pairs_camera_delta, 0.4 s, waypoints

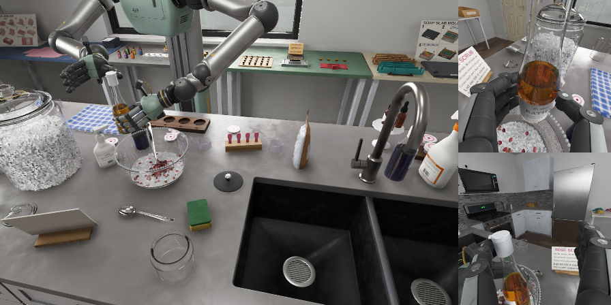R -413 -224 825, 31 58 -75, -95 20 -24, 126, tips 0 -76 145, 23 74 147, 0 74 147, -23 74 147. L -357 -111 911, -91 41 9, -20 -60 77, 43, tips 0 33 145, 23 -24 146, 0 -27 146, -23 -29 146. Base. Camera 1597, -3 -79 -62

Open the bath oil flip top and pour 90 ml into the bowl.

R: position x=-1 y=-8 z=-8 thumb thumb_x=+0 thumb_y=+1 thumb_z=+0 index index_x=+0 index_y=+0 index_z=+0 middle middle_x=+0 middle_y=+0 middle_z=+0 ring ring_x=+0 ring_y=+0 ring_z=+0 | L: position x=+0 y=-1 z=+0 grip=-15 thumb thumb_x=+0 thumb_y=-29 thumb_z=-9 index index_x=+0 index_y=+16 index_z=-6 middle middle_x=+0 middle_y=+19 middle_z=-6 ring ring_x=+0 ring_y=+16 ring_z=-4 | base forward=+0 left=+0 turn_left=+0.0
